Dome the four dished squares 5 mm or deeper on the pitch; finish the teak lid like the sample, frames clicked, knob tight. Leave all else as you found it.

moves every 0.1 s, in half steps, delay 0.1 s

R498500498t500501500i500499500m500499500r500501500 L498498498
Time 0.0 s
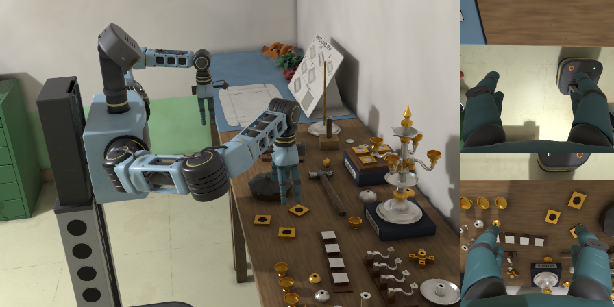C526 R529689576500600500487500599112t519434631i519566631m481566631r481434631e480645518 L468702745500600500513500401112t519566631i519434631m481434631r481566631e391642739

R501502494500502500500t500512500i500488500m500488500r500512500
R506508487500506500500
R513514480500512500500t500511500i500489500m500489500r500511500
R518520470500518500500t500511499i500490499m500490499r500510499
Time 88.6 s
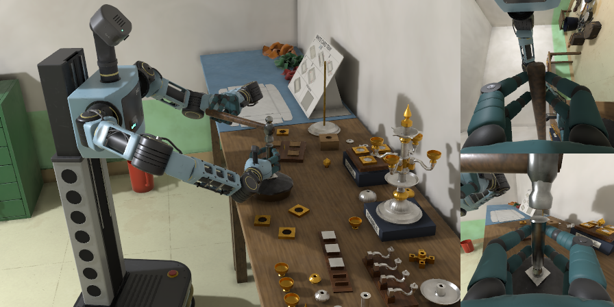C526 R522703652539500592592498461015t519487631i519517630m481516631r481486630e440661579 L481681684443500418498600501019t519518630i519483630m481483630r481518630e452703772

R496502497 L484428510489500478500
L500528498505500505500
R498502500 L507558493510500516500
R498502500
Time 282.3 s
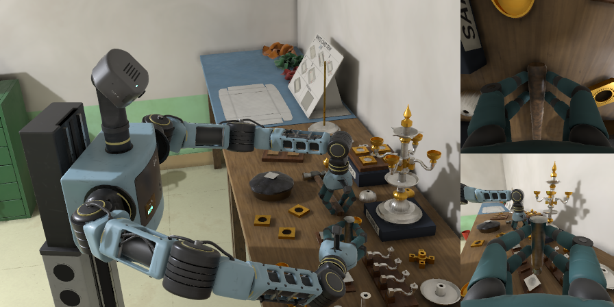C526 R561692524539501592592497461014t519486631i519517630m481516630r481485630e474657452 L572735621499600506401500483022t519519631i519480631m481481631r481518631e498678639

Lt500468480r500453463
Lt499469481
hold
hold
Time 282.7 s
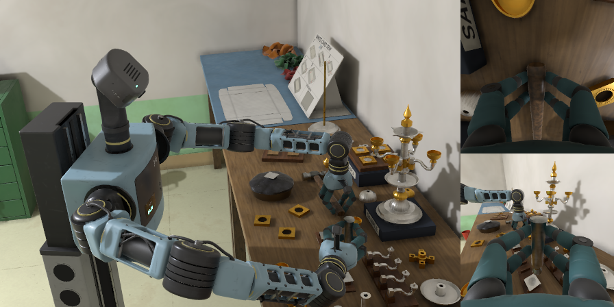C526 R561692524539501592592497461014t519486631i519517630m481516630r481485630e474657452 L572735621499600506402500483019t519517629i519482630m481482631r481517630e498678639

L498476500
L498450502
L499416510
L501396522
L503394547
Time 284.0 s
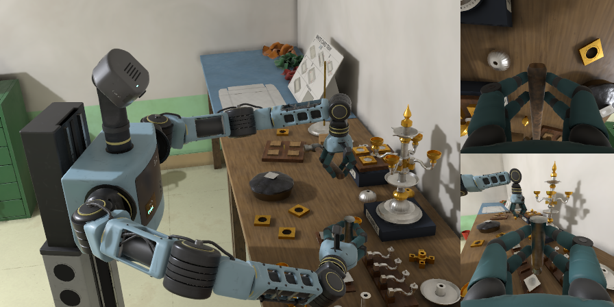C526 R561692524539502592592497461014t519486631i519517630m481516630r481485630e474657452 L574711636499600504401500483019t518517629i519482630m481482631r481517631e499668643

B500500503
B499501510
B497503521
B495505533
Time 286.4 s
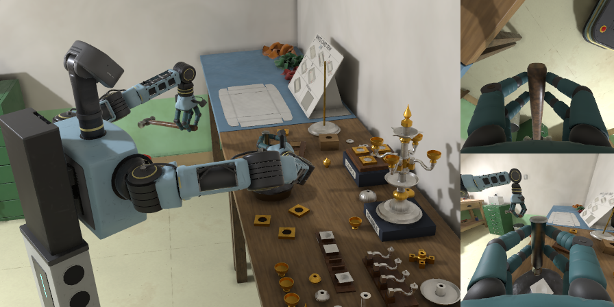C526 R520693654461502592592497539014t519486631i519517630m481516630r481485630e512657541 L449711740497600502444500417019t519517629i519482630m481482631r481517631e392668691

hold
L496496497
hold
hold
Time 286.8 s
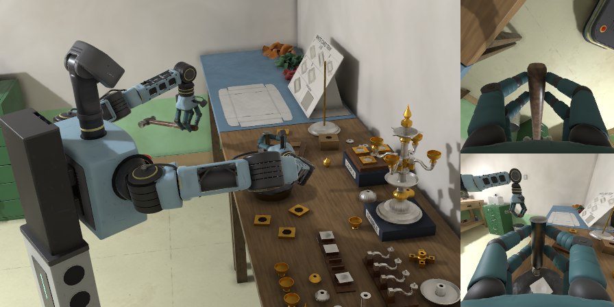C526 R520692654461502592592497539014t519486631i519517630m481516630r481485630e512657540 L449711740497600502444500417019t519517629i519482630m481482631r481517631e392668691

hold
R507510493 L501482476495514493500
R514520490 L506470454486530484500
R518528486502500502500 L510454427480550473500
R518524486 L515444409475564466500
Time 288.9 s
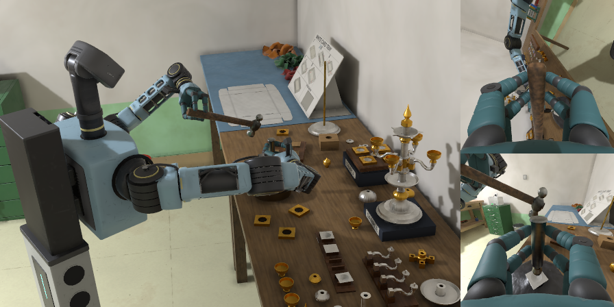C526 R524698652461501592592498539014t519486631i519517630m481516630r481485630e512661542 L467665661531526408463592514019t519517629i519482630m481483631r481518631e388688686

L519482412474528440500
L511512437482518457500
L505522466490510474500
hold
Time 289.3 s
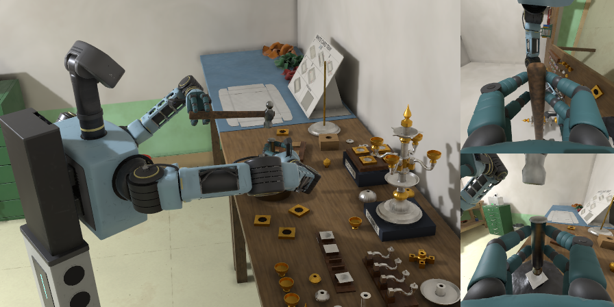C526 R524698651461500592592498539014t518486631i519517630m481516630r481486630e512661542 L470662646520504402495600504019t519517629i519482630m481484631r481518631e396696678

hold
hold
hold
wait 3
R496496499
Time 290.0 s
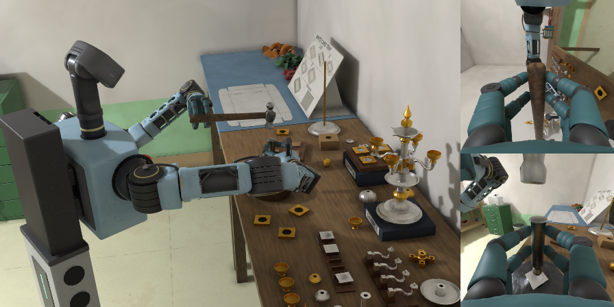C526 R524698652461500592592498539014t518486631i519517630m481516630r481485630e512661542 L471664646519503402498600502019t519517629i519482630m481484631r481518631e396698677

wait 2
R494504501498500498500 L494522499501500494500
R492512501 L492544499501500492500
R492518501 L490558501501500490500
R494516501 L490554501502500488500t500471485m500546462r500452460
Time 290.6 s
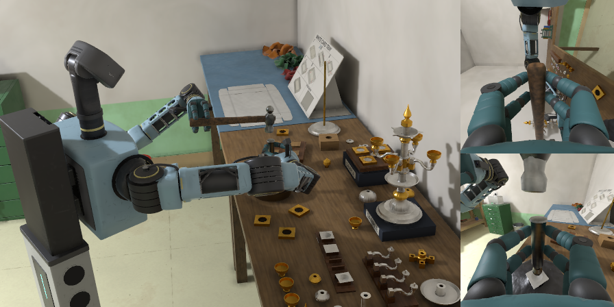C526 R523699652461501592592498539014t518486631i519517630m481516630r481486630e512661542 L470668646519503402499600502019t519517629i519482630m481484631r481518631e395700676

R496510499 L492536499
hold
L496504497
L498498498503500494500
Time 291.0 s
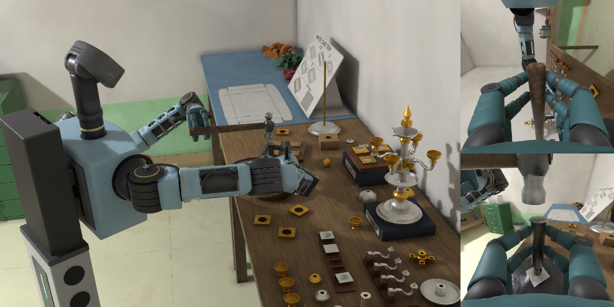C526 R523702652461502592592498539014t518486631i519517630m481516630r481485630e512662543 L469674646519502402502600503019t520517629i519482630m481484631r481518631e392703674

hold
hold
R498498500
R498500500
R498502498 L496498499
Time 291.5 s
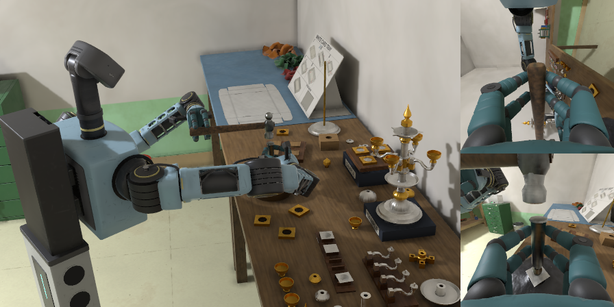C526 R523702652461502592592498539014t518486631i519517630m481516630r481486630e512662543 L469674646520503402502600504019t520517629i519482630m481484630r481518631e393703674

R498504498
R496504497
R496504497
R496506497
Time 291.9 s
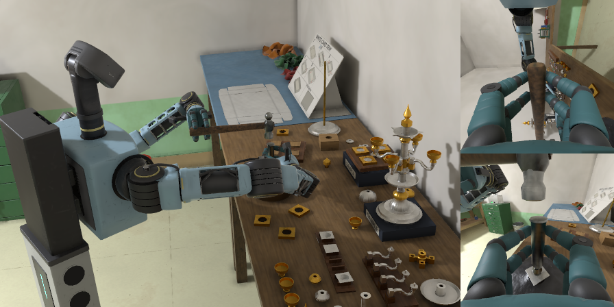C526 R523702652461501592592498539014t518486631i519517630m481516630r481486630e512663543 L469674646520503402502600504019t520517629i519482630m481484631r481518631e393703674

hold
R498504498
R498502498
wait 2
L490428497503500468500
L480352497507500438500e532464515
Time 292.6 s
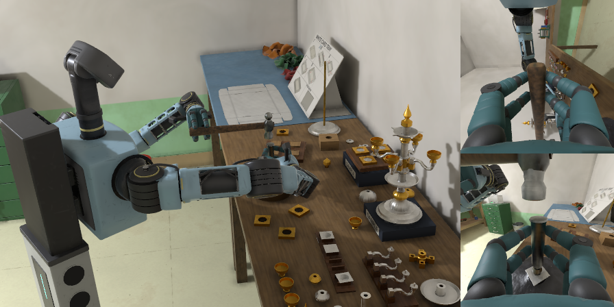C526 R523702652461501592592497539014t518486631i519517630m481516631r481486630e512663543 L469675646520503402502600504019t520517629i519482630m481484630r481518631e393703674

L464256495512500401500e563426525
L455236492515500393500
L479400495504500456500t499471485m500544463r500450459
L518622501492500541500e466548483
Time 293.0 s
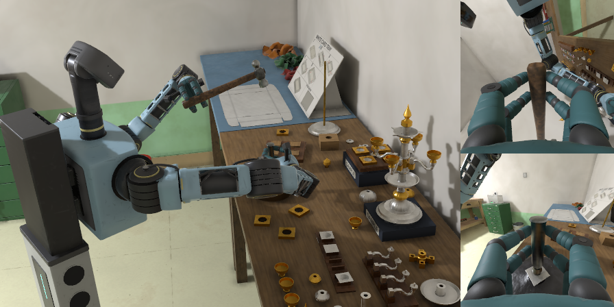C526 R523702652461501592592497539014t518486631i519517630m481516631r481486630e512663543 L465642646520501402544589510019t520517630i519482630m481485630r481519631e401693678

R498502500 L555804508481500608500e428598468
L559840508481500622500e441584463
L518638501493500550500e474532484
L471384492508500457500e516474512
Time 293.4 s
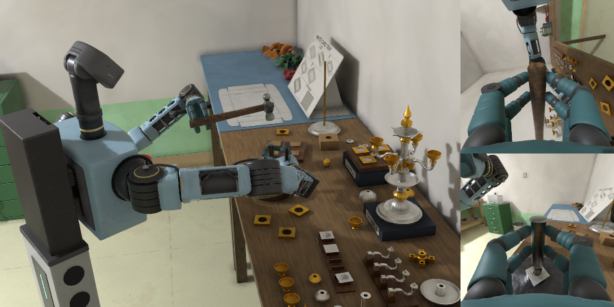C526 R523702652461501592592497539014t518486631i519517630m481516630r481485630e512663543 L471674647520501402507600502019t519517630i519482630m481485630r481519631e394703674

L441198490520498388500t500469484i500544465m500546462r500453460e558418532
L435168489520500374500i500546464m500542465r500449458e582392532
L469366492508500445500e535458511
L514606498493500535500e471540488
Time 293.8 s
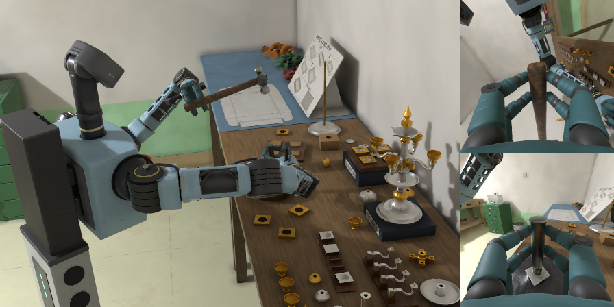C526 R523702652461501592592497539014t518486631i519517630m481516631r481486630e512663543 L466644646520500402542590509019t519518630i519483630m481486630r481520631e400694678

R498504500 L553798508483500607500i500544465m500545463e430596466
L557838510481500622500e445584462
L518638501493502550500e476532484
L473384492508500457500e516474514
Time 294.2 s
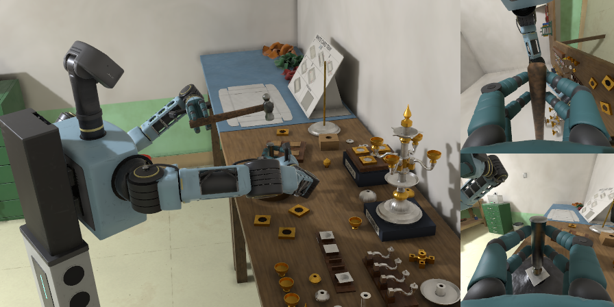C526 R523702652461501592592497539014t518486631i519517630m481516630r481485630e512663544 L471674647520501402507600502019t519517630i519482630m481485630r481519631e394703674

L443196490520498388500t500469483r500453460e558418534
R499502496 L435168491520498374500t499471485i500546464m500542466r500449459
L469366494508500445500
R498502498 L514606500493500535500t499470484m500543465r500450458
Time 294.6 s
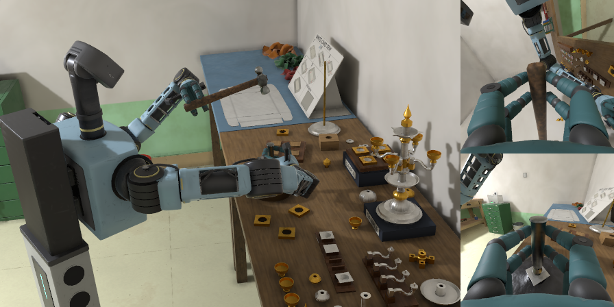C526 R523702652461501592592497539014t518486631i519517630m481516631r481486630e512663544 L466644646521500402542590509019t519517630i519482630m481486630r481520631e400694678

L553798508481500606500e432594468
L557836508481500622500e440582465
L518636501493502550500e473530488
L473382492508500457500e516472514
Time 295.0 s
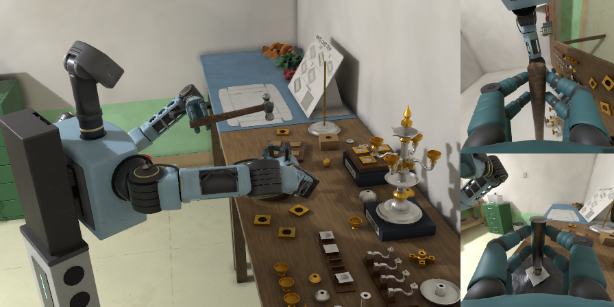C526 R523702652461501592592497539014t518486631i519517630m481516630r481485630e512663543 L471674647520501402507600502019t519517630i519482630m481485630r481519631e394703674

L443198490520498388500t500469483i500544465m500547463r500453460e560418535
L435168489520498374500t499471484i500546464m500542466r500449459e582390534
L467366493508500445500
L514604500493502535500
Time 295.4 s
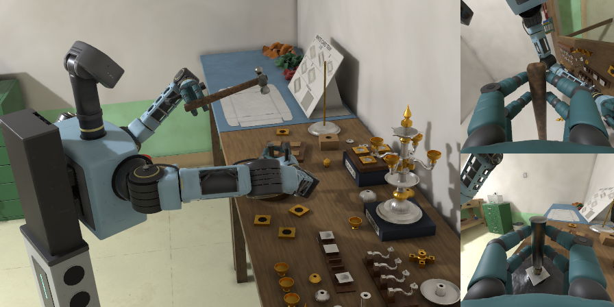C526 R523703652461501592592497539014t518486631i519517630m481516631r481486630e512663543 L466645646521500402542590509019t519517630i519482630m481486630r481520631e400694678

L553798508481500606500t500469483i500545465m500545464r500452459e434594466
L559838508481500622500e443582464
R498504498 L518638501493500550500e471530488
L471382492508500457500e516472514
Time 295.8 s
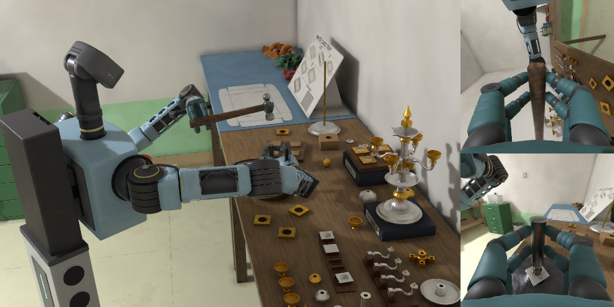C526 R523703652461501592592497539014t518486631i519517630m481516630r481485630e512663543 L470667647520500402516599504019t519517630i519482630m481484630r481518630e394703674

R497502495 L443198490520498388500e560418533
L435168489522500374500t500471484i500547463m500542466e584390532
R498502498 L469366494510500445500e537458511
L514606498493500535500e471540488
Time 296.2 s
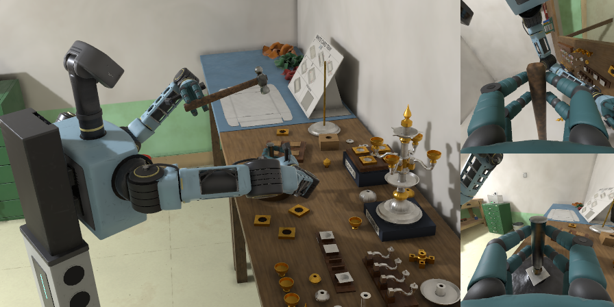C526 R523703652461501592592497539014t518486631i519517630m481516631r481486630e512663543 L467651646520500402533594507019t519517630i519482630m481485630r481520630e400694678

L553798508481500606500i500545464m500545464e432594468
L557838508479500622500
L516636500493502550500
L473382492508500457500
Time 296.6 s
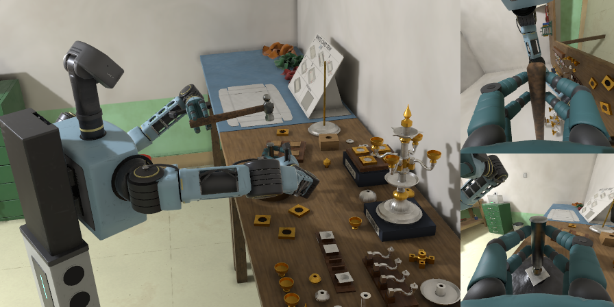C526 R523703652461501592592497539014t518486631i519517630m481516630r481485630e512663544 L471674647520501402506600502019t519517630i519482630m481484630r481519630e394703674

L443198490522498390500e560418535
L437168489522498374500m500542466e580388536
L469366494510500445500e530454514
L512604500493500535500e469540488
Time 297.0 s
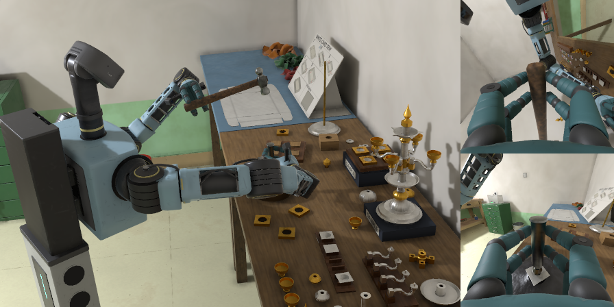C526 R523703652461501592592497539014t518486631i519517630m481516631r481486630e512663543 L466645646521501402541591510019t520517630i519482630m481486630r481520630e401694678

L553798508481500606500t499470484m500545464e432596466
R498504500 L559838508479500622500e443586462
R498504498 L518638501493502550500e474532484
L473384492508500457500e516474514
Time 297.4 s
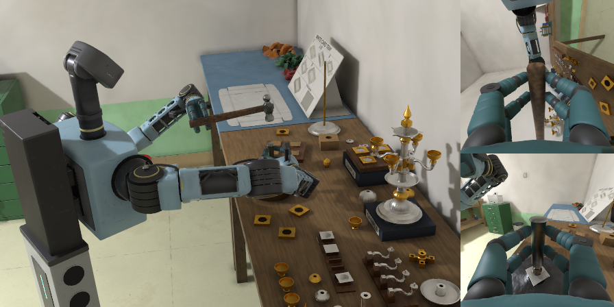C526 R523703652461501592592497539014t518486631i519517630m481516630r481485630e512663544 L471674647520501402506600502019t519517630i519482630m481484630r481519630e394703674

L443198490522498388500e558418534
R498502498 L437168489522500374500m500542466e582392532
R498500498 L469366494510500447500e535458511
L514606500493500535500i500546464m500543466r500450458e470542486
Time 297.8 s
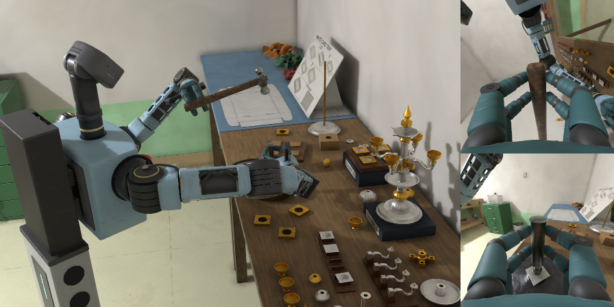C526 R523703652461501592592497539014t518486631i519517630m481516631r481486630e512664544 L466644646521501402542590510019t519517630i519482630m481485630r481520630e400694678

R498502500 L551798507481500606500m500546464r500452459e430596466
R498504500 L557836508479500620500e443584462
R498504498 L516636500493500550500e474532484
L477414493506500469500m500544465e509482509
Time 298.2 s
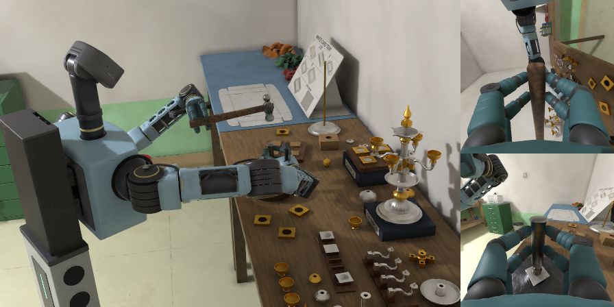C526 R523703652461501592592498539014t518486631i519517630m481516630r481485630e512663544 L471674647520501402506600502019t518517630i519482630m481484630r481519630e394703674

R498502498 L475388492510500461500e510478514
R498500498 L494488497503500496500e502498502
L510566499497500520500e493514493
R498502500 L510554501497500518500
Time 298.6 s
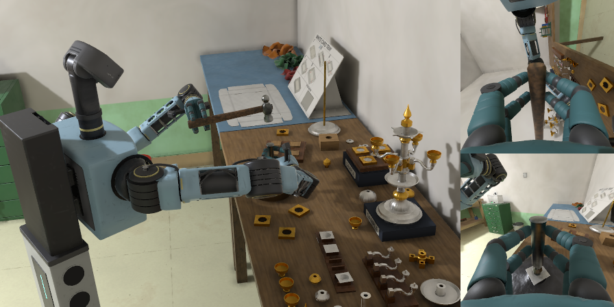C526 R523703652461501592592497539014t518486631i519517630m481516631r481486630e512663544 L469668646520502402512599505019t518517630i519482630m481484630r481518630e394702675

R498502498 L500518498499500504500
L496502497
hold
L500498500501500494500
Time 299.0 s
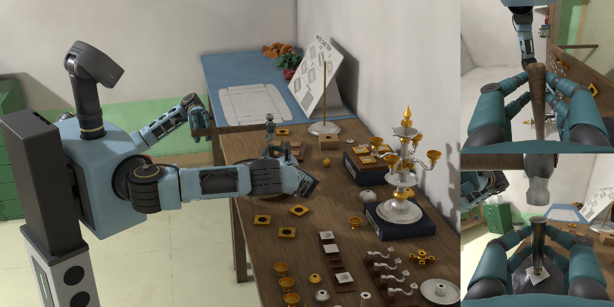C526 R523703652461501592592497539014t518486631i519517630m481516631r481486630e512663544 L470676646520502402503600503019t518517630i519482630m481484630r481519630e393703674

hold
hold
hold
L484426496504500470500
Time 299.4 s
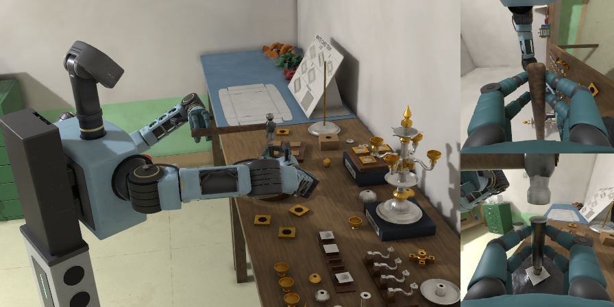C526 R523703652461501592592497539014t518486631i519517630m481516631r481485630e512663544 L470676646520502402503600503019t518517630i519482630m481484630r481519630e393703674

L471348492510500441500
L455252488516500403500
L451236487517500395500e573406525
L479400493506502458500e527466510
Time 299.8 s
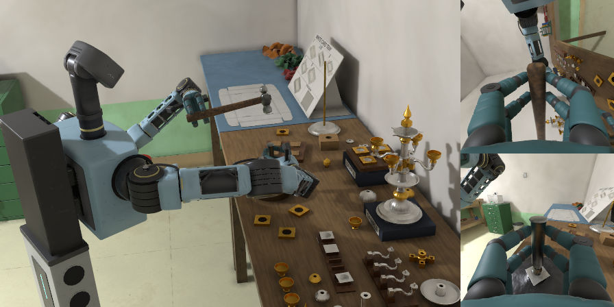C526 R523703652461501592592498539014t518486631i519517630m481516631r481486630e512663544 L467655646520502402528596508019t519517630i519482630m481485630r481519631e397698676

L518622501490500541500e464546487
L555806510479500608500e430598466
L559840510479500622500
R498504498 L518640501493502550500
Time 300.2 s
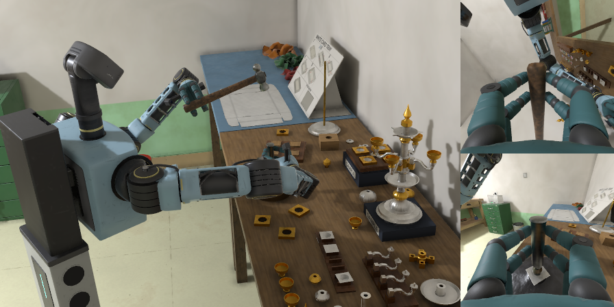C526 R523703652461501592592497539014t518486631i519517630m481516631r481485630e512664544 L468659645520501402525597506019t518517630i519482630m481484630r481518630e397699676

L473384492510500457500e516474514
R497502495 L443198488522498390500e555418536
L435168489524498376500t500471484i500547463m500543467e578390535
R498500498 L467366491510500447500e533458511
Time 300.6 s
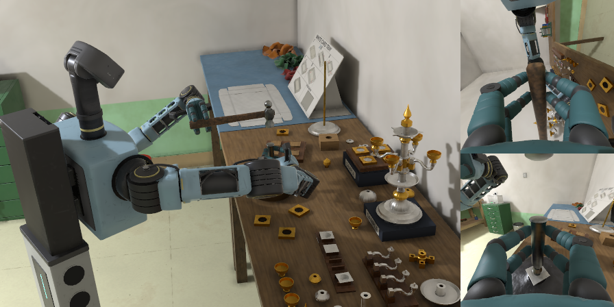C526 R523703652461501592592497539014t518486631i519517630m481516631r481486630e512663543 L469660646520502402523597506019t519517630i519482630m481485630r481519631e397699676

L512606500493500535500e470542486
L553798508479500606500m500546464e432596466
R498502500 L559838510477500620500e445584460
R498504498 L518638501491500549500e476532484
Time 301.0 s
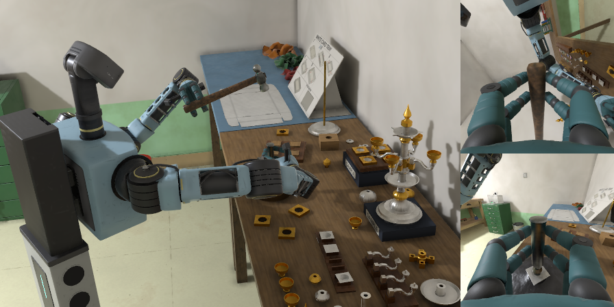C526 R523703652461501592592497539014t518486631i519517630m481516631r481486630e512664544 L467652645521502402534594509019t518517630i519482630m481483631r481518630e397699676

R499502496 L473382492510500457500e516474512
L443198488524498390500e558420534
R498500498 L435168489524500376500m500543466e582390534
L469366492510502447500e535456513
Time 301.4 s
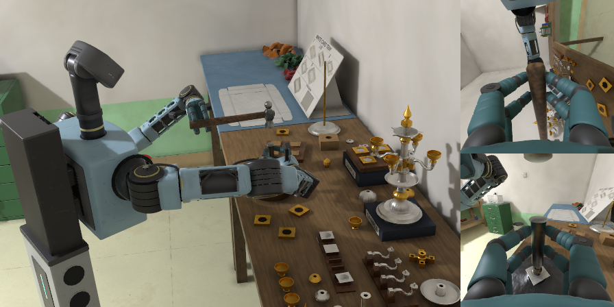C526 R523703652461501592592497539014t518486631i519517630m481516631r481486630e512663543 L469660646520502402523597507019t519517630i519482630m481485630r481520631e397699676

R498502498 L514606500491502535500e470542486
L553798508479500606500m500546464e432596466
L559838510477498620500e443586460
L518636501493500550500e474534484
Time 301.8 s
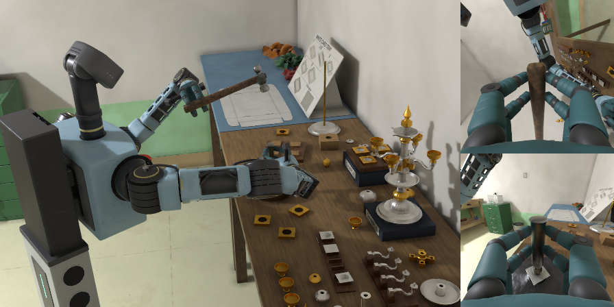C526 R523703652461501592592497539014t518486631i519517630m481516631r481486630e512664544 L468659645520502402524597507019t518517630i519482630m481483631r481518630e397699676

L473382492510500457500e516474512
L443198490524500390500m499547463r500454460e558420534
L435168489522500376500m499543466r500450458e580392534
L467366491510500447500e533460511
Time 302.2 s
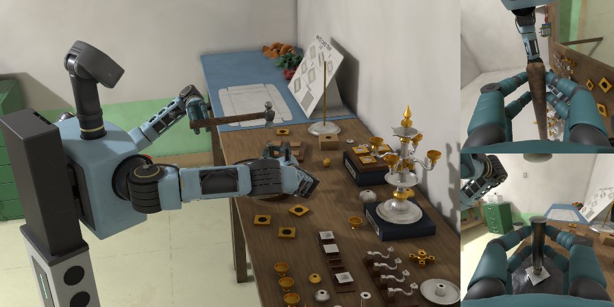C526 R523703652461501592592498539014t518486631i519517630m481516631r481486630e512663543 L469660646520502402522597507019t519517630i519482630m481485631r481520631e397699676

L512606500493500535500e470542486
L553798510479500606500m499546463e432596464
Rt501529484i499458469m499456467r499542467 L559838510477500620500e443586460
L518638501491500549500e474534484
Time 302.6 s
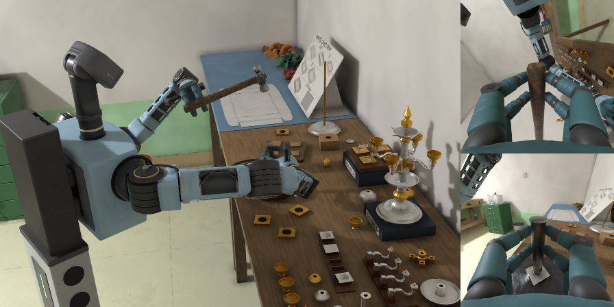C526 R523703652461501592592497539014t518486631i519517630m481516631r481486630e512664544 L468659645520502402524597507019t518517630i519482630m481483631r481518630e397699676

L473382492510500457500e516474514
L443198488524498390500t501469484m499547463r499454461e558418534
L435168489524500376500t500472485m499543466r499450459e582390534
L469366492510500447500e533458511
